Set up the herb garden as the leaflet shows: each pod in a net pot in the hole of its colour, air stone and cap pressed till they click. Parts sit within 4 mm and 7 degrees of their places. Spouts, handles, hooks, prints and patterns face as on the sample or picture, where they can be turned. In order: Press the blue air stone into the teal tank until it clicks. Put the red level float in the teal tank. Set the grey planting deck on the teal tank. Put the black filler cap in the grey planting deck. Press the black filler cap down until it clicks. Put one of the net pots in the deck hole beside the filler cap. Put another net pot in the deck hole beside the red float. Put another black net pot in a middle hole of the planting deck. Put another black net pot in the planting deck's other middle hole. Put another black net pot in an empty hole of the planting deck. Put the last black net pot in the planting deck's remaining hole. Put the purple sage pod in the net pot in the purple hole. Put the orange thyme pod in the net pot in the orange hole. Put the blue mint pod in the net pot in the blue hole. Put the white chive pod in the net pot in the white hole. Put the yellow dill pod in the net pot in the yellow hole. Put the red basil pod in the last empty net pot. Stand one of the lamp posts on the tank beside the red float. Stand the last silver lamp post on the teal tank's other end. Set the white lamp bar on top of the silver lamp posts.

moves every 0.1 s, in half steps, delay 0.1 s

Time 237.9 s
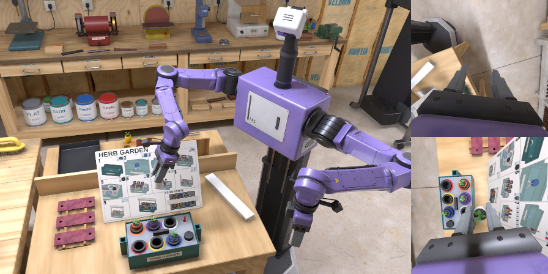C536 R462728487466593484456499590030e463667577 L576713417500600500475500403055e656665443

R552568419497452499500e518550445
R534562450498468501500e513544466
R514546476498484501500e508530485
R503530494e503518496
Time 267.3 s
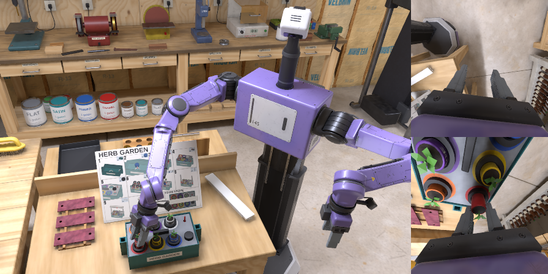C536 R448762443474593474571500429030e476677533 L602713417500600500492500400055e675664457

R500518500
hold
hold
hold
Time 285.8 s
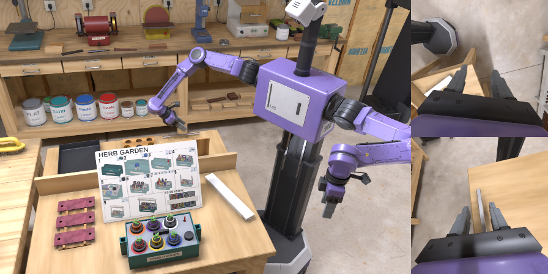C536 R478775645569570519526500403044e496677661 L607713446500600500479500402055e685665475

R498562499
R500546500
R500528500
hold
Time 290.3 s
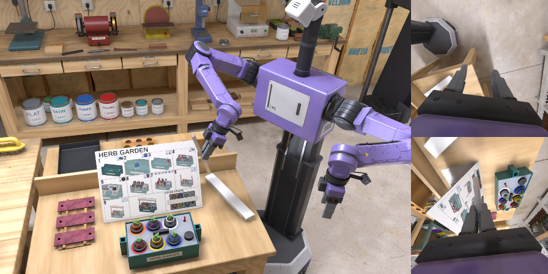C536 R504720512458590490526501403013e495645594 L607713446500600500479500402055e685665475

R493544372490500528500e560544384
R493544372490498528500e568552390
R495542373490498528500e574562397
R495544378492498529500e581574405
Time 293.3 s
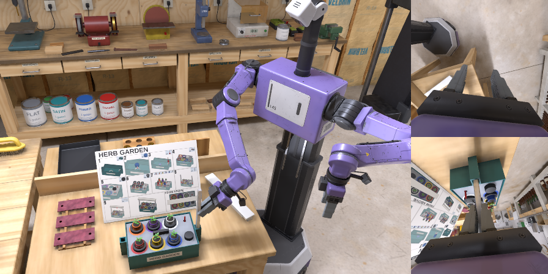C536 R503750470431570482526500403013e525676554 L607713446500600500479500402055e685665475

R498558499
R497546501
R499536502
R499530502
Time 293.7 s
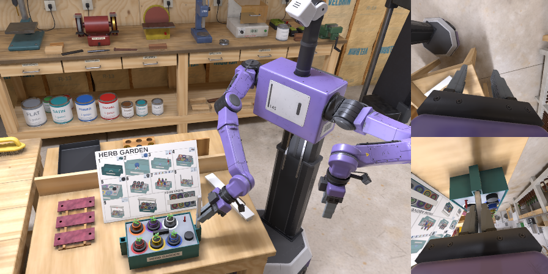C536 R503759470431570481526500404013e527682554 L607713446500600500479500402055e685665475

R500524500
hold
hold
hold
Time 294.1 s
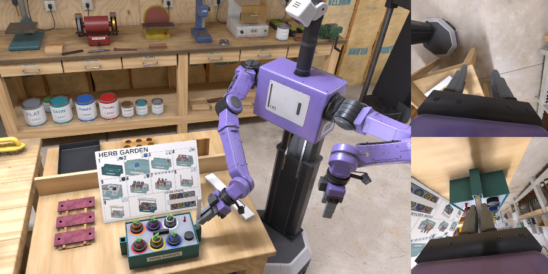C536 R503761470431570481526500404013e529684553 L607713446500600500479500402055e685665475

R499506502
R499502502
R499500502
hold
hold
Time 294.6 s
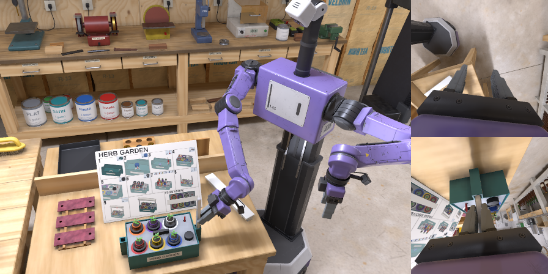C536 R503761470431570481527500404013e528683554 L607713445500600500479500402055e685665475

R500500500501500498521
hold
hold
hold
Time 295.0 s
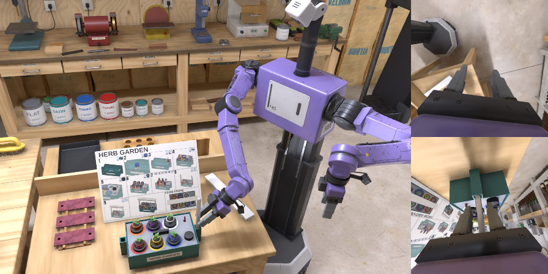C536 R503761470432571481527500404034e528683554 L607713446500600500479500402055e685665475

R502496501
R513480506e491484500
R526458509e483468503
R537432514500498500500e474442508
R538414523501492498500e464420517
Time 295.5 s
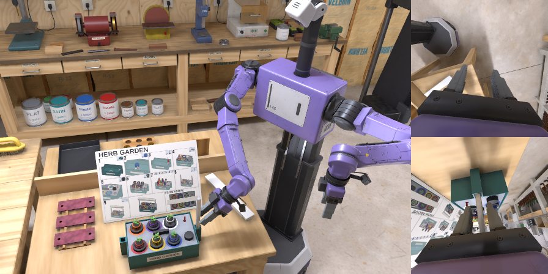C536 R505758470432571481527500404034e527681554 L607713445500600500479500402055e685665475

R517402536502476495500e433398543
R493398551506460492494e404394574
R474396563509450489500e392400601
R470396568512446488500e396418618
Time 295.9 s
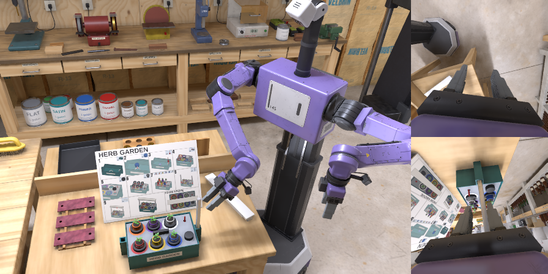C536 R509742476436573474539501408032e516664560 L607713445500600500479500402055e685665475

R470394568511444490500e409430628
R472394569513444490500e419448635
R472396569512444492500e433462637
R471398570514444493500e445478635
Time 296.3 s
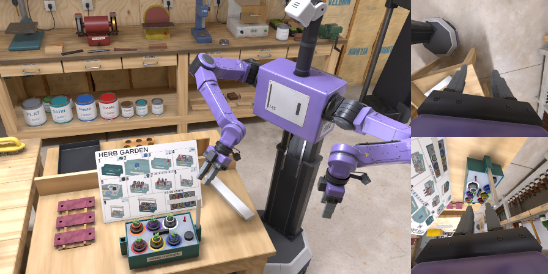C536 R504726486451578461564502423028e499651582 L607713446500600500479500402055e685665475

R467402575516442494500e454492633
R462408582515440496500
R458418591517438497500
R456430599518438499500
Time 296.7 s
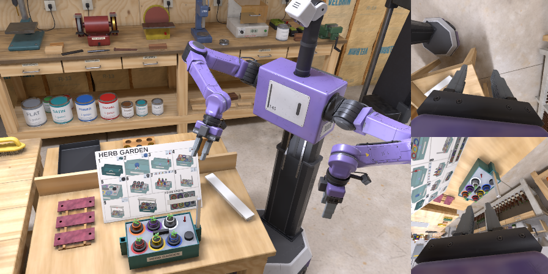C536 R498706501471584454589505454028e490648606 L607713446500600500479500402055e685665475

R453442606517438501500e489528615
R451456612516438503500e495534609
R446470618516438503500e500542603
R445482620517438505500e507538593
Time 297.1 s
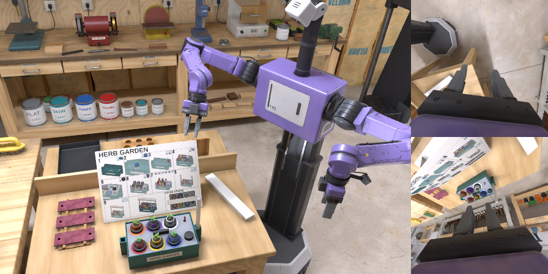C536 R490695519488588455599509491028e487653628 L607713446500600500479500402055e685665475

R441494623516440507500e511540584
R441500623516442509500
R441510623516440509500
R442520621515436511500
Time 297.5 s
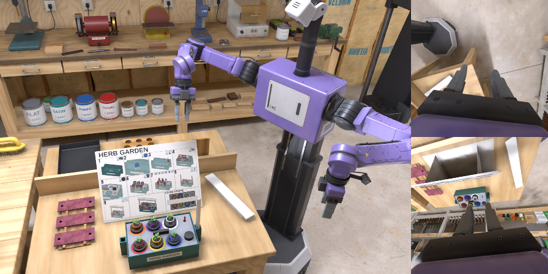C536 R482692538499592460596511524028e489660644 L607713446500600500479500402055e685665475

R445544614514430513500
R451566605512424516500
R460592585512422518500
R469610565509424519500
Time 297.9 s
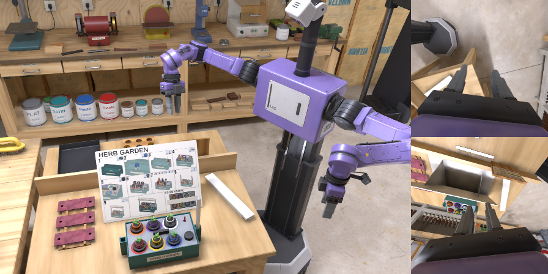C536 R471698561507595470574515566028e493666655 L607713446500600500479500402055e685665475

R480624539505430518500
R490630522503436517500
R497632507502438516500
R498632504499440517500
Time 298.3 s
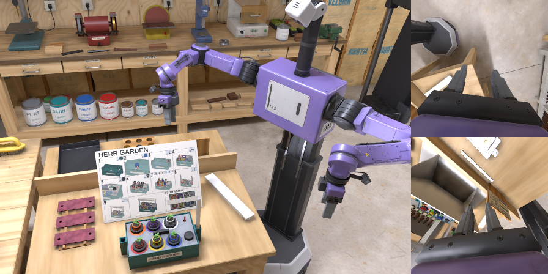C536 R467716570508597477541518590028e495671659 L607713446500600500479500402055e685665475

R500632500497442516500
R499632502495444515500
R500628500495446515500
R500622500494452513500
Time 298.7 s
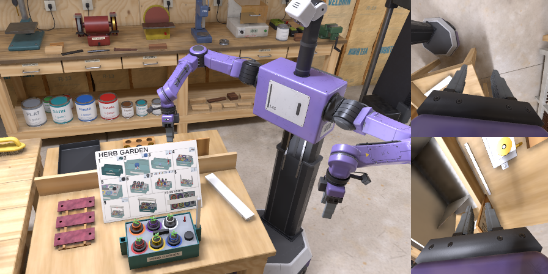C536 R466743570507598480499520598028e494674658 L607713446500600500479500402055e685665475

R500600500496466509500e490520483 Le500498500
R500574500496480505500
R500542500
hold
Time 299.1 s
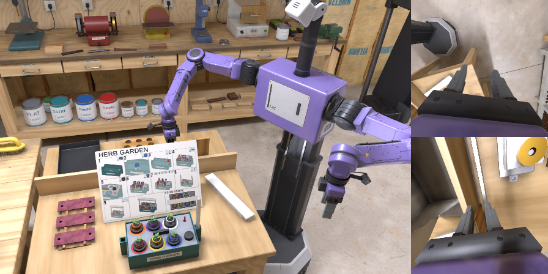C536 R466762570507598479475522594028e492677654 L607713445500600500479500402055e685665475

hold
R500500500
hold
hold
R504522500
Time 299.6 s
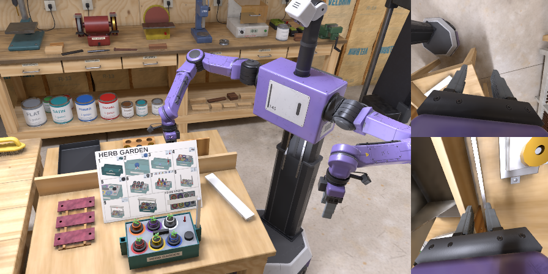C536 R466765570506597478474523594028e492678654 L607713446500600500479500402055e685665475

R510546498
R510568498
R504574500
R500568500
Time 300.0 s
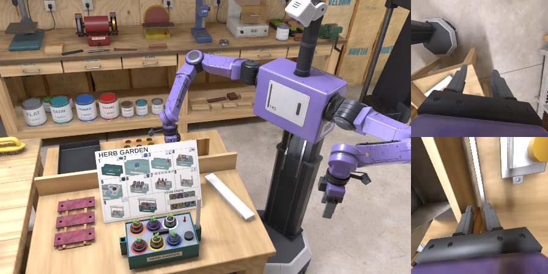C536 R468771570506597478474523594028e491679651 L607713446500600500479500402055e685665475

R499560502
R500544500
R500534500
R500528500
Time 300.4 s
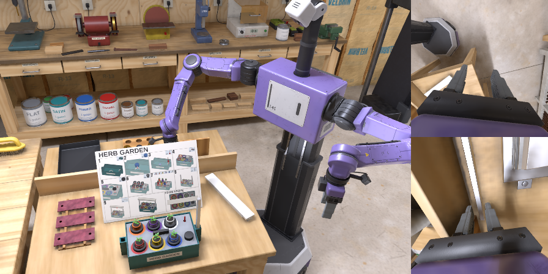C536 R468782570507597478474523594028e489681647 L607713446500600500479500402055e685665475

R500524500
R500516500
hold
hold
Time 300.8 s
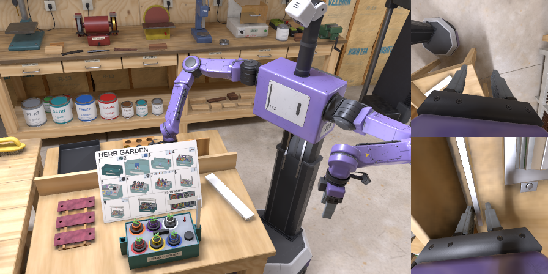C536 R468787570506597478474523594028e488683645 L607713446500600500479500402055e685665475

R493502512508500508500
R484504521516500514500
R477506532524500519500
R474506534526500525500e498498495
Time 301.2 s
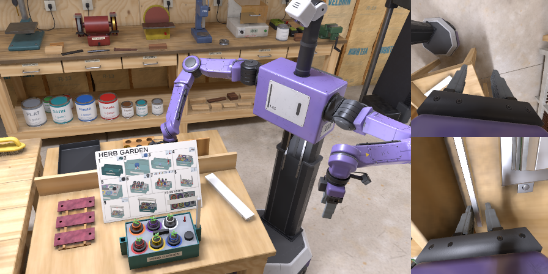C536 R467787571504598480474520594028e488682644 L607713446500600500479500402055e685665475

R477504532519502532500
R483500523508502541500
R492498514499502541500
R497498507495500537500
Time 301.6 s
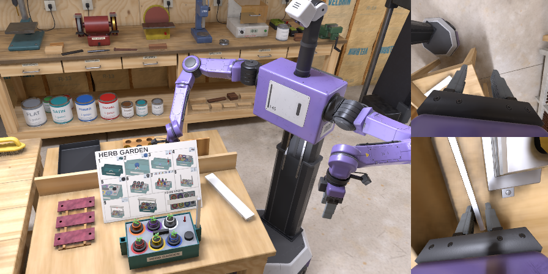C536 R463788576488599494473503596027e488682644 L607713445500600500479500402055e685665475

R501498503489500539500
R502498501488500547500
R504498502485500554500
R504498500485500554500
